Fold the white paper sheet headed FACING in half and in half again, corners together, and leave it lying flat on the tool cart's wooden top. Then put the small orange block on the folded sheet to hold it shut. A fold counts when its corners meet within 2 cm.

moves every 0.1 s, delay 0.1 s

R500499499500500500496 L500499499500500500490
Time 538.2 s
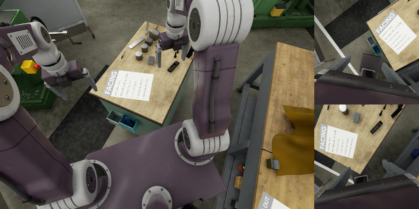C563 R516634374500600500594500534110e527544315 L421633331500600500594500534110e437540275

R498505500500497500500 L499505500499491496500
R494514501499493500492 L496513502498478489481
R491520503498490500500 L494518504496469485500
R490522504498488500495 L493520505496467483491
R491522504499488500500 L494520505495467483500
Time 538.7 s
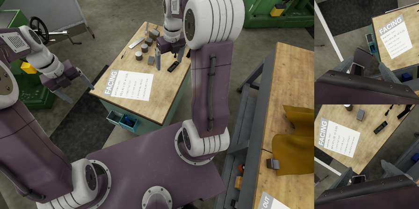C563 R513642375500600497588501547097e525547320 L419640333520598499571486569082e429545282

R492521503499489500496 L495519504495467483490
R492520502499489500500 L495518503494467483500
R492521503500489500496 L495518503494468482491
R492521503500489500500 L494519504493469482500
R491521503500489500496 L494519504493469481491
